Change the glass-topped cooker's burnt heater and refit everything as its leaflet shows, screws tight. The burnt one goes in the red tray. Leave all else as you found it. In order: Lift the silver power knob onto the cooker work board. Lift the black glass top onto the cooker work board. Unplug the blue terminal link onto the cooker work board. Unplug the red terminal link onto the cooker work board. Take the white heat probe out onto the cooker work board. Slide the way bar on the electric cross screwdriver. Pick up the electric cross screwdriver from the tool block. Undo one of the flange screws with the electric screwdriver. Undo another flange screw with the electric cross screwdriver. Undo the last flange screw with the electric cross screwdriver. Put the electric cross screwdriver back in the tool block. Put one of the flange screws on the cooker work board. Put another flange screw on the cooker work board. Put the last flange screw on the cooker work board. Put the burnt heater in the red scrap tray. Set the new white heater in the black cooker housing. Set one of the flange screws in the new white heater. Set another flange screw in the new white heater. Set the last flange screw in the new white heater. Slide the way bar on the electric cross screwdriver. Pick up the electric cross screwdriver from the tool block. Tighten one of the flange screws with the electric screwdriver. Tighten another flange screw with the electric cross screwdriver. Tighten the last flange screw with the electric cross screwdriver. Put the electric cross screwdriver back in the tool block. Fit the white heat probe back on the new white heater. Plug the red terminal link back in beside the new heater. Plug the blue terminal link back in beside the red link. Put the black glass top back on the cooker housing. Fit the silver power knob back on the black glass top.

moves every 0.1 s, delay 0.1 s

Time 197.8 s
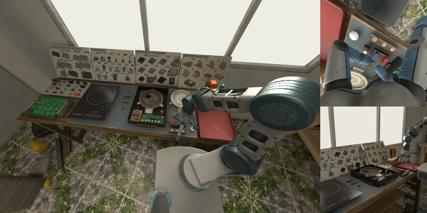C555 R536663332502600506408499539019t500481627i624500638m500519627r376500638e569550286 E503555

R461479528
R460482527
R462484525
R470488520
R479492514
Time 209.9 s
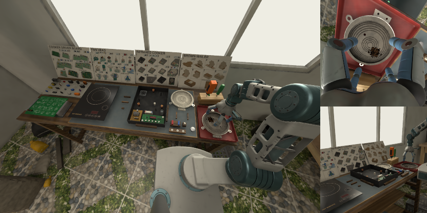C555 R599665344499600500412499547116t500432658i568500658m500568658r432500658e590555289 E503555

R449498515
R450500516
R451499517
R452499521e483505519
R455500526e483509523
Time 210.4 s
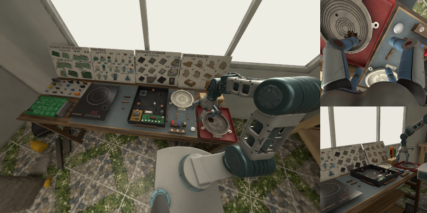C555 R573663352499600499412500547117t500432658i568500658m500568658r432500658e581554295 E503555

R461500533
R468500540
R476501546501499500500
R482501549
R485500550
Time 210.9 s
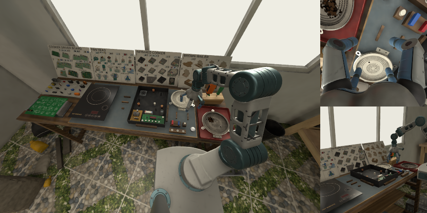C555 R555663373499600499412500547117t500432658i568500658m500568658r432500658e572560311 E503555

R487501550
R488504547
R489508542
R493514528
R497517514502499500500
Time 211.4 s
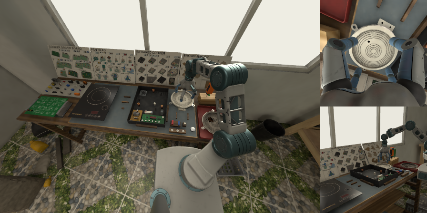C555 R549666397499600499411500546117t500432658i568500658m500568658r432500658e565570332 E503555

R500512504
R500504500501500500500
hold
hold
hold
R500508500e501507501
